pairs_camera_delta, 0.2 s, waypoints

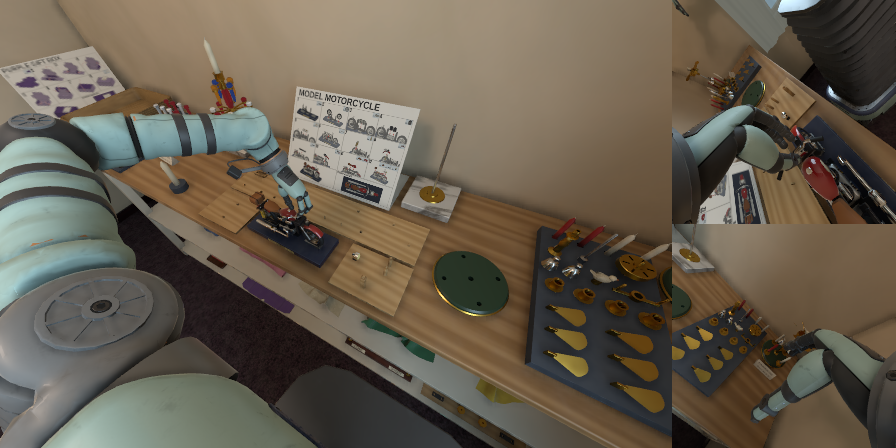R 567 138 121, 6 64 77, 49 -69 53, 81, tips 13 -10 103, 18 89 104, 3 90 105. L -100 -38 608, -3 57 82, -86 -44 28, 16, tips 12 -24 105, 20 -53 105, 5 -53 105. Base. Head 30 44. Camera 1365, -6 -64 -77

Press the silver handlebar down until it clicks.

R: position x=+0 y=+0 z=+0 | L: position x=+0 y=+0 z=+0 rotation rx=-0.1 ry=+0.0 rz=+0.0 grip=-1 thumb thumb_x=+0 thumb_y=-2 thumb_z=+0 index index_x=+0 index_y=+0 index_z=+0 middle middle_x=+0 middle_y=+0 middle_z=+0 | base forward=+0 left=+0 turn_left=+0.0
